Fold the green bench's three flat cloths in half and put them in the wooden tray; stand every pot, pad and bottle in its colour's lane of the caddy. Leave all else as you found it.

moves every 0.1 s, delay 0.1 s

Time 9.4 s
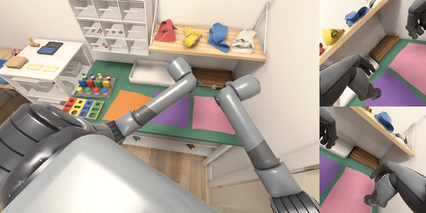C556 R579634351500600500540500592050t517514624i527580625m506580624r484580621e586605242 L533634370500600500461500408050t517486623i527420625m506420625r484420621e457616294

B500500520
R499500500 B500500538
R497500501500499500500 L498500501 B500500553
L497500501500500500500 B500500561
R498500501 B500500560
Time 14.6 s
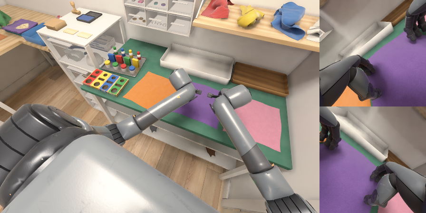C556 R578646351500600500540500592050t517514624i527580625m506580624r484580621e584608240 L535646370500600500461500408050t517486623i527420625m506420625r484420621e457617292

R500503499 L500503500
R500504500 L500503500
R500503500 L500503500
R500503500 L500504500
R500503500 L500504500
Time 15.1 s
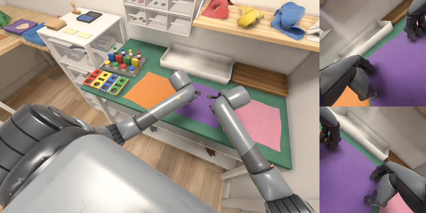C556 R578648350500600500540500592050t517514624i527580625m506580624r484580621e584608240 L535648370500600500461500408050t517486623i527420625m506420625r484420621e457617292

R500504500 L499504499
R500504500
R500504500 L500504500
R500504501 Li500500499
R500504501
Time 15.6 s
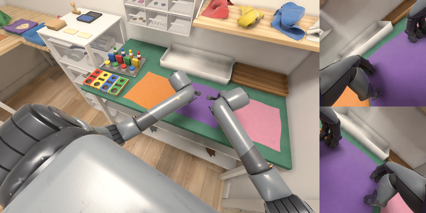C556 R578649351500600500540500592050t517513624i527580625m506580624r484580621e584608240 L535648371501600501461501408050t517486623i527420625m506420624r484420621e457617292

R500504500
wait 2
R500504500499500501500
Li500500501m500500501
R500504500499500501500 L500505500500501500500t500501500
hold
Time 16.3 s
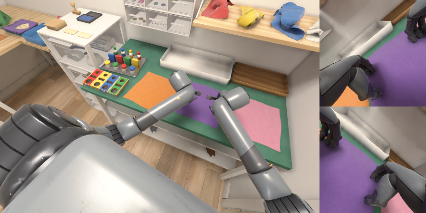C556 R578649351499600499540501592050t517513624i527580625m506580624r484580621e584608240 L535648371501600501460501408050t517487623i527420625m506420624r484420621e456617292

Rt500504500i500498500m500499500r500495500 Lt500497500i500502500m500501500r500504500
R500505500t501512499i500494500m500497500r501494500 L500504500t500489499i500506499m500503499r501506500
Rt501519497i499490499m500495499 Lt501481497i499510498m500505499
Rt501519497i499489499m500494500r500497500 Lt501480497i499510499m500506499r500504500
Rt501518496i499486498m500493499r500496500 L500504501t502477495i499510498m500507499r500504500
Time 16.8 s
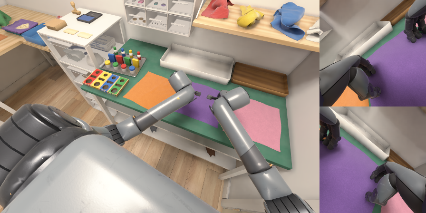C556 R579649351499600500540500592030t518530621i526577625m506576624r485574621e584608240 L535648371500600501460501408030t517473622i526429624m506424624r485426621e456617292

R500504499t499488502i500499500m500500501r500502500 Lt499509502i500495501m500500501r500498500
Rt499490503m500501501r500499500 Lt499510503i500497501r500501500
Rt499486503i500500501m500501501r500501500 Lt499514503i501494502m500500502r500499500
R500505499t500498500i500500501r500496500 L499505500t500504501i500498501m500500501r500503500
Rt500504500i500496500m500498500r500496500 L499505500t500499500i500501500m500501500r500505500
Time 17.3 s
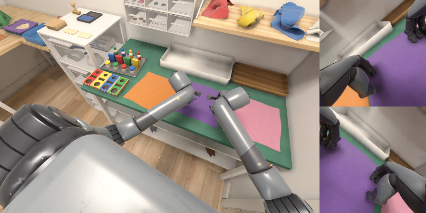C556 R578649351499600500540500592034t517523623i526575625m506574624r485573621e584608240 L535648371501600502460502408031t517474623i526428625m506426624r485427621e456617292

Rt501511498i500494499m500497500r500496500 Lt500494499i500504499m500502499
Rt501511498i499493498m500497499
Rt501515496i499489498m500494499r500498500 Lt501489498i499507499m500503500
Rt501511497i499491498m500494499r500498500 Lt502482495i499510498m500505499
R500504499498500501500t501512496i499492499m500492499r500498500 Lt503473490i499516496m500508498r500501500
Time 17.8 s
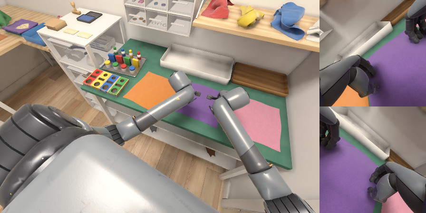C556 R578650351499600500540500592012t518540620i525564623m506572624r486568621e583608240 L535648371501600501460502408017t518464621i525432624m506428624r485431621e456617291

R500504498t499489504i500504502m500501501 L499504499i499516495m500508498r500503500
Rt499494503i500501501m500499500r500498500 Lt498517506i501494502m500499502r500502500
Rt499486504i500503501m500502501r500499500 Lt498516507i500495502m500498502r500504500
R500505499t500497501i500501501m500500501r500498500 Lt499505503i500501501m500501501r500504500
Rt501509498i500495499m500496500r500498500 Lt499507502i500500501m500502501r500502500
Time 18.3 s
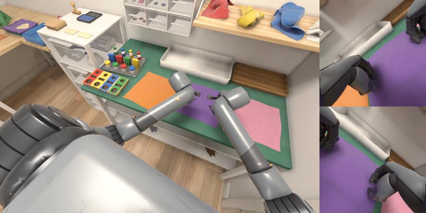C556 R579649351499600499539501592019t517533623i525564624m506572624r486566621e584608240 L535648371501600501460502408012t517463622i525437623m506432624r486436621e456617292

R501505499t499498501i500499501m500496501 L500505500m500503501
L500505500m500503501
R500505498t500504499i500497499m500498500r500498500 Lt500498500i500500501m500499500r500503500
Rt502519493i499490496m500494498 Lt501490497i500504499m500501499
Rt503528488i499485494m500491497r500498500 Lt502482494i499509497m500504498
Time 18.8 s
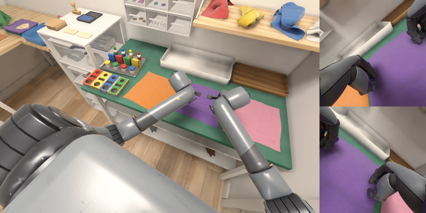C556 R579649351499600499539501592007t518541621i525558623m506571624r486563621e584608240 L535648371501600502460502408010t517463622i525438624m506434624r486439621e456617292

Rt503521490 L499505499t502482493i499511496m500506498
Rt499485505i500505503m500503502 L499504498t501489496m500504499r500501500
R500500500500500500500t501494503i500501501m500502502r500499500 L500500500500500500500t499517505i500495501m500501502r500499500
Rt502507497i500494498m500499500r500498500 Lt499510504i500499501m500497502r500502500
Rt503523489i499488495m500494498r500498500 Lt500499500i500504499m500500501
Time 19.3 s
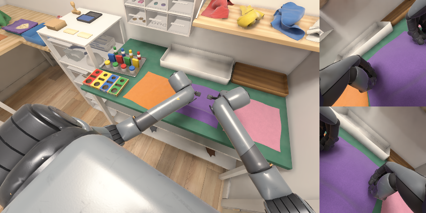C556 R579650351499600499539501592001t518544621i524556623m506566623r486561621e584608240 L535648371501600502460502408005t517460622i525440624m506439624r486439621e456617291

Lt502484494i499509497m500502499
Rt503516492i499489496m500496499r500499500 Lt502484494i499509497m500504499r500501500
Rt501483505i501506502m500500503r500502500 Lt499514504i500495502m500500501r500497500
Ri501507502
Ri501508502
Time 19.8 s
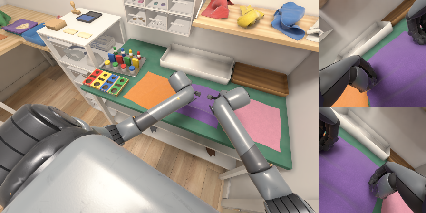C556 R579649351499600499539501592004t517539622i525558624m506561624r486561621e584608240 L535648371501600502460502408005t517462622i525441624m506440624r486439621e456617291

Ri501507502 Lm500498501
Lt500505500m500499500
Rt499498501 Lt500505501
R500501500t499497501i500505502m500502501r500501500 L500500500t500506501i500499500m500499500r500499500
R500496499 L499495499t499506501
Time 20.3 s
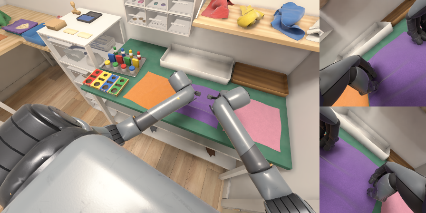C556 R578649351499600499539501592012t517533624i525562625m506561625r486562621e584608240 L535648371501600502460502408012t517467623i525439625m506438624r486438621e456617292

R499491497501500499500t500495500i501507501m500505500r500503500 L499491497t499509501i500496500m500497500r500497500
R497491495502500499500t500492500i501508499m500509500r499508500 L498492495501499500500t500510500i501491500m500491500r499491500
R497495493502500499500t500488500i501510499m500513500r499513500 L497495494t500512500i501487500m500486500r499490500
Rt500484500i501512499m500515500r499514500 L499498496501500500500t500514499i502484500m500484500r499484500
R499500499t500483500i501514500m500516500r499516500 Lt500515500i502483500m500483500r499484500
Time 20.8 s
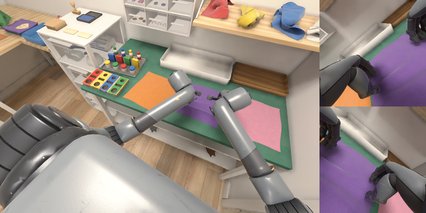C556 R578646349500600502539498592040t517519624i526576625m506575625r485575621e584609237 L534645369501600503461503408042t517483624i526425625m506424624r485426621e455618290

Ri501511500r499512500 Lr499487500
Lm500494500
hold
hold
hold
hold
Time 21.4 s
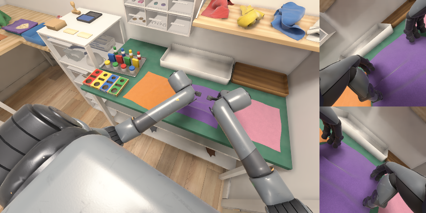C556 R577646349500600501539498592063t516507624i527587625m506586625r484587621e584609237 L534645369501600503461503408064t517494624i527413625m506413624r484413621e455618290

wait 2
R500502500 L500502500
R500504500 L500504500
R500504500 L500504500
R500504500 L500504500
R500504500 L500504500
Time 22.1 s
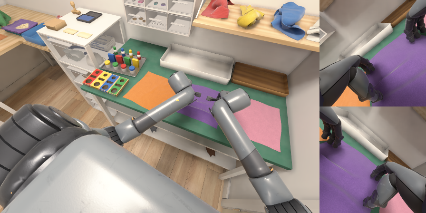C556 R577648349500600501539499592063t516507624i527587625m506586625r484587621e584609237 L534646369501600503461503408064t517494624i527413625m506413624r484413621e455618290

R500504500 L500504500
R500504500 L500504500
R500505500 L500504500
R500505500 L500505500
R500506500
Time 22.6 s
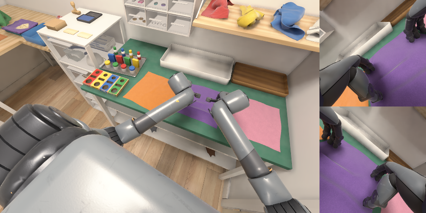C556 R578649349500600502539498592063t516507624i527587625m506586625r484587621e583609238 L535648369501600503461503408064t516494624i527413625m506413624r484413621e455618290

L500506500
Rt502500500
Lt501499499
Rt502500499m500501499
L499505500t502499500
Rt503500500
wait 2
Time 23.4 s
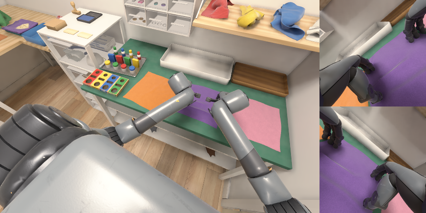C556 R578649349500600501539499592064t516506623i527587625m506587624r484587621e583609238 L534648369501600503460503408064t516494623i527413625m506413624r484413621e455618290

hold
Rt502502501i500499500m500499501r500499500 L500506501t501497500i500501500r500503500
R500506500499501500500t501505501i500501500r500496500 L500505501500500500500t501498500m500501500r500501500
Rt501510500i500498500m500498500 L500505500499500500500t501496500i500503500m500503500r500502500
Rt502520499i499492500m500495500 L500505501t501490500i500505500r500505500
Rt503531496i499486499m500491499 Lt501483500i499508500m500505500
R501505500t503532495i499486499m500490499r500498500 L500506500t501480499i499509500m500506500
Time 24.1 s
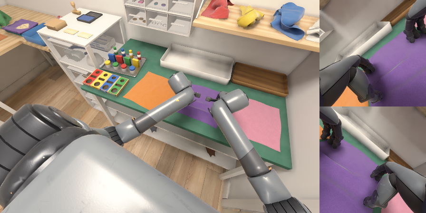C556 R577649349500600500540500592049t516516623i527580625m506583624r484583621e583609239 L535648369501600502460502408058t516491623i527419625m506414624r484418621e456618291

Rt502522496i499490499m500491499r501493500 Lm500506500r500503500
Rt500506499i499492499m500492500r501489500 Lt501486499r500504500
R501506500t499496502i500494499m500494500r501489500 L500506502t501491500m500505500r501506500
Rt499494502i500496499m500496500r501492500 Lt501494500
Rt500494502i500497500r500495500 L500505501t501495500r500504500
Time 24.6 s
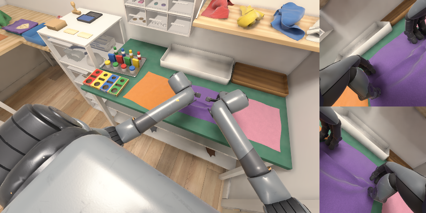C556 R578650350500600502540498592022t517534621i526574624m506571624r485570621e583609238 L535648369501600501460502408045t516484624i526425625m506421624r485425621e456618290

R501507499t500495501r500497500 Lm500502500r500503500
Rt500494501i500498500 Lt501496500
Rt500494502m500500501r500499500 Lt501497500
Ri500499500 Li500499500m500501500r500501500
Rt500494502
Rr500499500
hold
Lt501498500
L500505501
Rt499490501i500502500m500503500r500504500 L500505501499500501500t501499500i500499500m500499500r500497500
R501507498i500500501m500502500r500505500 Lt501501500i500498500m500498500r499494500
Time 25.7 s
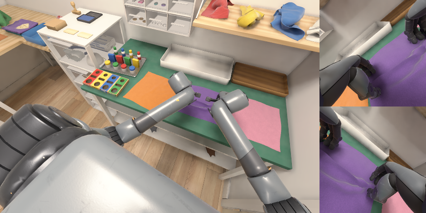C556 R578650350500600501540499592023t517532622i526573624m506570624r486566621e583609238 L535648369501600501460501408044t516484624i526424625m506423624r485428621e456618291

Rt499482502i501506501m500508501r499511500 L500505501t501502500i500497500r499492500
Rt500482502i501507500m500509501r499510500 Li500496500m500497500
R501507498t500482501i501508499 L500506501t501502500
Rt500481501i501506500m500505500 Lt501503500i500496501m500497501
Rt499481501i500501500 Li500496501
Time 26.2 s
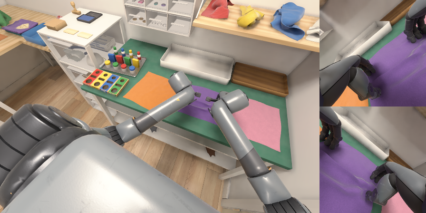C556 R578649350500600501540499592040t518522623i527580624m506578624r485579621e583609238 L535648369500600501460501408047t516485623i526422624m506421624r484420621e456618291

Rt499482500i500499500m500503500r500501500 Lm500497501
R500506498t499483500i500498500m500501500 Li500495500
Rt499493501i500497500m500498500r500499500 Lt500499500i500499500m500499500r500503500
R500507499499500500500t500505500m500499500r500496500 Li500498500m500500501r500502500
Rt501520498i499492499m500495499
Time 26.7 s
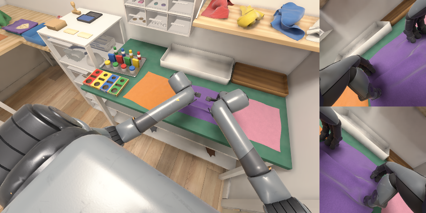C556 R577649349500600501540499592051t517512623i526579625m506580624r485579621e583609239 L535648369500600501460501408048t517486623i526422625m506421624r485421621e456618291

R501506499t502532493i499486497m500492498 L500505501
Rt503534492i499485497m500490498r500498500 Lt500499500
Rt502521495i499491499m500493499r500495500 Lt500499500
Rt500501501i500498501m500494501r501492500 Lt500498500
Rt499492504i500501501r501492500 Lt500497500
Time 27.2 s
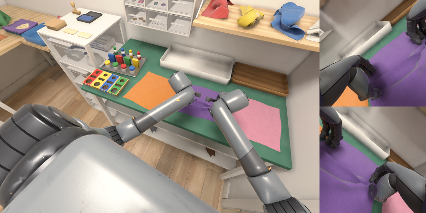C556 R577650349500600500540500592008t519544617i525563622m506572622r485573621e583609238 L535648369500600501460501408048t517486623i526422625m506422625r485422621e456618290

Rt499491504i500502501r501493500
Rt499492503i500502501 L499505500
Rt499494502i500502501m500496500r500497500 Lt500497500
R500506499t499495502i500502501 L499506500t500497500
Rt499495501 Lt500495500i500503500m500503500r500502500
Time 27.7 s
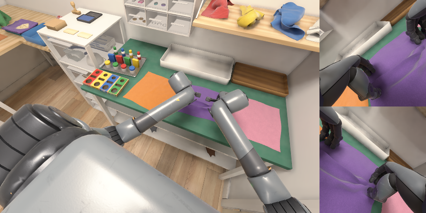C556 R578650350501600501540499592017t518534622i525565624m506571624r486564621e583609238 L535648369500600501460501408048t517485624i526421625m506422625r485422621e456618291

Rt499492502i500504501m500499501r500503500 Lt500492500i500504500m500502500r500505500
R501507498500500500500t499490502r500505500 Lt501480497i499511499m500506499r500505500
Rt499487502i501507501m500504501r499509500 L500506500500500500500t503466491i499517496m500511497r500504500
Rt499486501i501507500 Lt504462487i498519495m500514497r500504500
Rt499483501i501507500m500505500 Lt502479492m500512498r501506500
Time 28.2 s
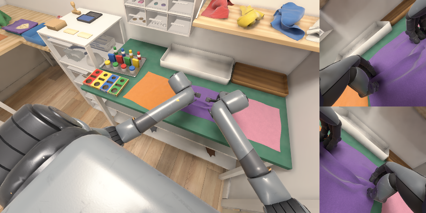C556 R578650349501600502539498592021t518532622i526569624m506570624r485572621e583609238 L535648369501600502460502408005t519455617i525439621m506430622r485428621e456618290

R500506498t499482502 L499504500t500499501i500504500m500507500r501507500
Rt499483502i500505501m500505501 L499504500t499507504i500501501m500504501r501507500
Rt499483502i500502501 L499505499t499510505i500500501r501506500
Rt499484501i500499500m500501500 L499506499t499509504i500498501m500503501r500505500
Rt499484502i500497500 Lt499507503
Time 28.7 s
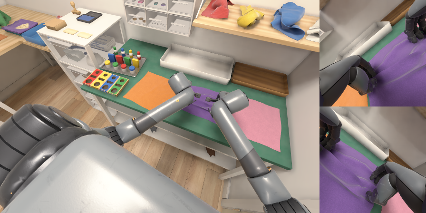C556 R578649349501600502540498592036t517522623i526575625m506574625r485573621e583609238 L535648369501600503460503408008t518461620i525440622m506434623r486438621e456618290

Lt499506502i500497502m500502501
Rt500499501i500498500m500499500r500495500 Lt499506502r500501500
Rt500508499i500495499m500497500 Li500497501r500501500
Rt501515497i499492498m500495499 Lt500505502
Rt502524493i499487497m500492498r500498500 Lt500507502i500495501m500500501r500498500
R502506500t502521495r500498500 Lt500510502i501493501m500497501r499492500
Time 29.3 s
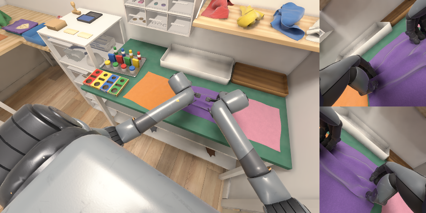C556 R577649349500600501539499592026t517526622i525567623m506571624r485569621e583609238 L535648370501600503460503408012t517464622i525438624m506434624r486440621e456618291

Rt501513497i500495499r500497500 L499507499t500512502i501493501m500496501r499491500
Rt500499502i500500501m500497501r500495500 Lt499513502i501492501m500495501r499492500
R501505499t499494503i500502501r500495500 Lt499514502i501493501m500494501
Rt499492503i500503501 L499506499t499515501i501493500
R501506499i500502501m500498501r500497500 L499506500t499515501i501494500m500495500
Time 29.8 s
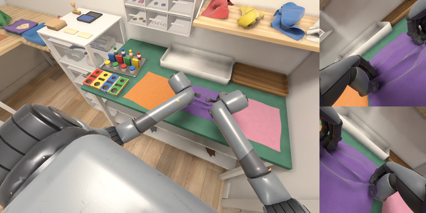C556 R577650349501600502539498592007t518539621i525560623m506566623r486563621e583609238 L535648369501600502460502408022t517470623i525431624m506431624r485430621e456618290

R501507499t499494502i500502501 Lt499514501i500495501
Rt499493502i500503501 Lt499513501
Lt499504502i500500501m500502501r500502500
R501507498t499492502i500503501m500500501r500501500 Lt500494500i500503500m500501500r500503500
Rt499490502i500505501m500502501r500505500 Lt502479495i499511497m500505498r500503500
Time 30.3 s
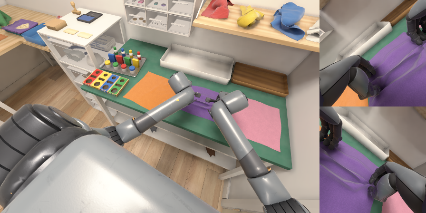C556 R578650350501600502539498592010t518537621i525562623m506565624r486561621e583609238 L535648369501600502460502408034t517478624i526428625m506428625r485430621e456618290

Rt499489502i500505501r499507500 Lt503465488i498520494m500510497r500504500
R501507499t499489502i500505501m500502501 Lt503466488
Rt499488503i500505501m500503501 L500504501t502484494i499508498m500507499r500504500
Rt499487503 L499504499t501497500i500504499m500505500r500504500
Rt499485503i500506501m500504501 L499505499t500503502i500502500m500503501r500504500
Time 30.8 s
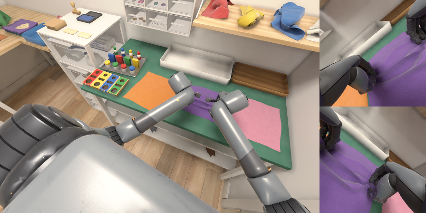C556 R577650350501600502539498592016t517534622i525566624m506566624r486568621e583609238 L535648369501600502460502408000t518453617i525440622m506437622r486436621e456618290

R501506498t499484503 Lt500506503i500502500r500504500
Rt499483503 L500506500t500508504i500501501m500500501r500503500
R500507498t499492501i500497500m500498500r500498500 Lt500507503i500499501
Rt499501499i500496499m500498499r500495500 Lt499507502i500497501m500498501r500499500
Rt500510497i499492498m500496498 Lt499509502i500495501m500496501r500496500
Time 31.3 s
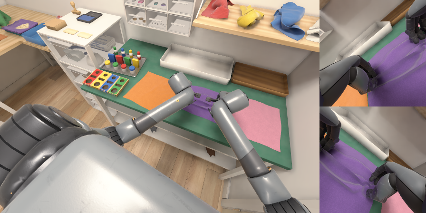C556 R578649350501600502540498592021t517531623i525568625m506568625r486567621e583609238 L535648369501600502460503408003t518460621i525442623m506439623r486441621e456618290

Rt501516495i499490497m500495498 Lt499511503i501494502m500496502r499494500
R501506499t502519494i499489497m500495499 Lt499512503i501493502m500496502
Rm500496499 Lt499513503i501493502m500496502
Rt501505499r500498500 Lt499514503i501492502m500495502
R501505499t500499501i500498500m500499500 Lt499515503
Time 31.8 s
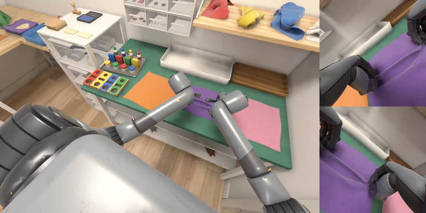C556 R577650349501600502539498592000t518545618i525560622m506563623r486563621e583609238 L535648369501600502460502408010t518464622i525438624m506437624r486435621e456618290

R501506499t500496502i500500501m500500501r500498500 Lt499515503i501493502m500495502
Rt500494502i500501501r500498500 L499507500t498515502
Ri500501501 Lt499506502i500500501m500501501r500503500
Rt500497502r500498500 L499507499t500496499i500503499m500502499r501506500
Lt500489497i499507498m500503499
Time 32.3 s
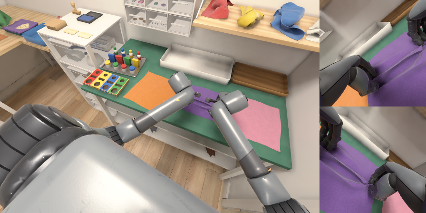C556 R577650349501600502539498592004t518540621i525560623m506562623r486560621e583610238 L535648370501600502460502408018t517470624i525435625m506435625r486436621e456618291

Rt500499501m500500501 Lt501485495i499509497m500505498r500504500
Rt500502500i500498500m500499501 L499506501t501483495i499508498m500505499
Rt501509496i500494498m500496499r500499500 Lt503480491i499510496m500507497
Rt502518492i499490496m500494498 L499505500t503479489i499513495m500508497r500501500
Rt503525487i499485494m500491497r500499500 Lt504477488i499514494m500509497r500502500
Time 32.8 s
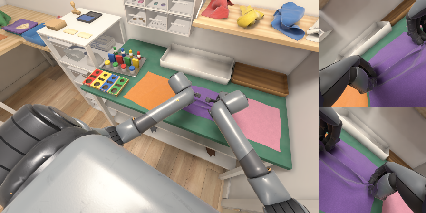C556 R577650349501600502539498592000t518544620i525559623m506561623r486558621e583609238 L535648369501600502460502408000t518456620i525442623m506440623r486441621e456618290

Ri499485494 L499506500i499515494
Rt504523487i499484494r500499500 Lt504477488i499516493m500506498r500502500
Rt504523487m500492497
Rt504523487i499483493m500491497r500499500 Lt504477488i499517493r500502500
Rt504524487r500499500 Lm500507498
Ri499482493r500499500
Lt504476487i499518493
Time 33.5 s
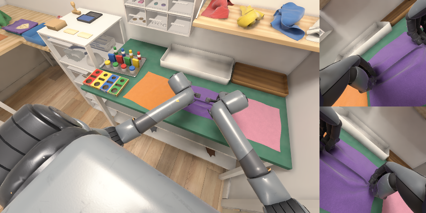C556 R577650350501600502539498592000t517546620i525559624m506559624r487556621e583610238 L535648369501600502460502408000t517454620i525442623m506444623r487445621e456618290

Rr500499500 Lm500507497r500501500
R501507499m500490496
R501506499r500499500 L499506501i498518493m500508497
R501504499 L499504501
R501500499t505525486 L499500501t505475486i498519492r500501500
R501495499i498482492 L499495500t505474486
R501488499 L499488500
R501483500i498481492r500499500 L500483500m500508496
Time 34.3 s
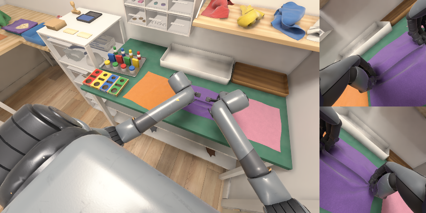C556 R577648349500600501540499592000t517546620i525559624m506558624r487555621e583609237 L534646369500600501460501408000t517454620i524442624m506444623r487446621e456618290

R501482500 L500482500i498520491r500501500
R501482500 L500482501m500509496
R500482500501500500500 L500482501
R500482500m500490496 L500483500501500500500
R500482500501500499500 L500482500502501500500t505474485
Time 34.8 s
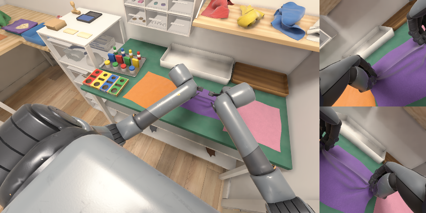C556 R577638349500600502540498592000t517546620i525558624m506558624r487554621e584608239 L534637369500600501460502408000t517454620i524442624m506444624r487447621e457617292

R500482500502500499500 L500482501502501499500
R500482500502500499500 L500482501502501499500
R501483500502500499500t505526486 L500483500502501499500
R501483500502500499500 L500483500502501499500
R500483500503500499500 L500483500503501499500
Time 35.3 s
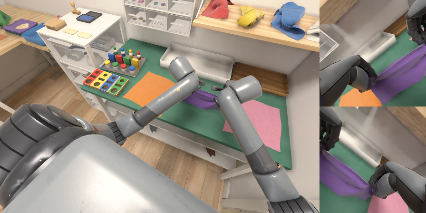C556 R578628349502600505540494592000t517546620i525559624m506558624r487554621e585607240 L535627369502600505459506409000t517454620i524442624m506444624r487447621e458616294

R500482500503500498500i498480491r500499500 L500482500503502499500
R500484499503500498500 L500483500503502499500
R500485500 L500485501503501498500
R500489500502500499500e504497501 L499490501
R500493500 L499493500501501500500
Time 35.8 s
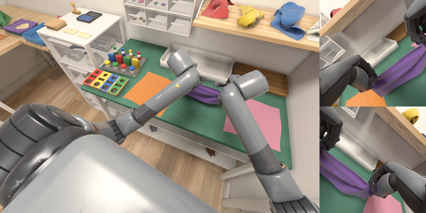C556 R578619350505599510539489591000t516547620i525559624m506558624r487553621e587606240 L535618370505599511457512411000t517454620i524442624m506444624r487447621e458615296

hold
R501499500 L500499500
hold
hold
hold
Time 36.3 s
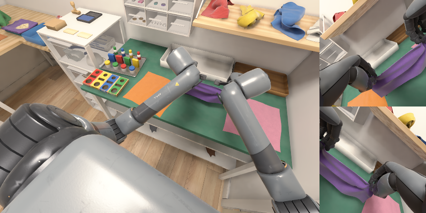C556 R578618350505599511539488591000t517547620i525559624m506558624r487553621e587606240 L535617369505599511456512411000t517454620i524442624m506444624r487447621e458615296

hold
hold
hold
hold
hold
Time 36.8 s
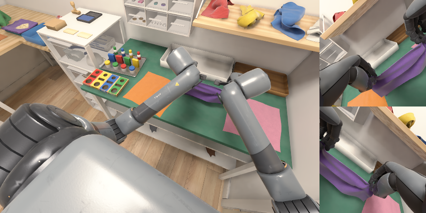C556 R578618350505599511539488591000t517547620i525559624m506558624r487553621e587606240 L535617369505599511456512411000t517454620i524442624m506444624r487447621e458615296

hold
hold
hold
hold
hold
